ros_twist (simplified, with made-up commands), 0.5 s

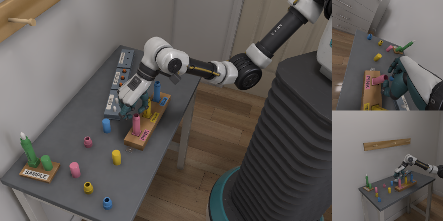R 590 -227 110, -1 0 -100, 96 27 -1, 13, tips 18 27 106, 18 67 108, 6 44 73, -10 41 65, -22 39 59. Base. Camera 817 430 833, -32 -63 -71, -91 41 5

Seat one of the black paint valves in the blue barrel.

twist: {linear: {x: 0.000, y: 0.001, z: 0.061}, angular: {x: 0.00, y: 0.00, z: 0.00}}
gripper: {position: 0.013}
thumb: {thumb_x: 0.000, thumb_y: 0.000, thumb_z: 0.000}
index: {index_x: 0.000, index_y: 0.000, index_z: 0.000}
middle: {middle_x: 0.000, middle_y: 0.000, middle_z: 0.002}
ring: {ring_x: 0.000, ring_y: 0.000, ring_z: 0.000}
little: {little_x: 0.000, little_y: 0.000, little_z: 0.000}
cmd_vel: {linear: {x: 0.000, y: 0.000}, angular: {z: 0.000}}
